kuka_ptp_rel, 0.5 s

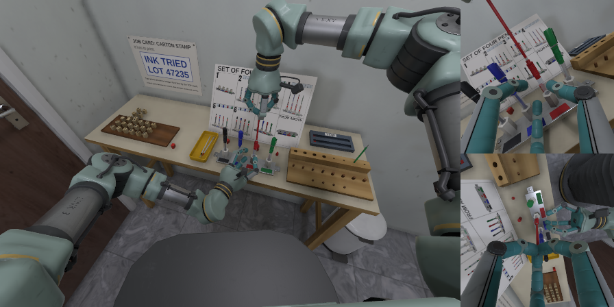R joints 109 22 -104 78 -105 105 85, 569 -120 247, 0 0 -100, -42 91 0, 0, tips 0 -6 132, 7 4 132, -7 4 132. L joints 67 14 -122 102 -20 -85 -125, 535 -91 84, 82 -57 0, -57 -82 1, 36, tips 0 26 146, 23 -13 146, -23 -13 146. Torso joints 362. Base. Camera 105 -4 594, 66 -3 -75, -5 -100 0

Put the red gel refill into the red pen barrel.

R: PTP_REL {A1 -7.05, A2 1.03, A3 -0.33, A4 2.47, A5 -3.04, A6 -6.60, A7 4.87}
L: GRIP(35.4)
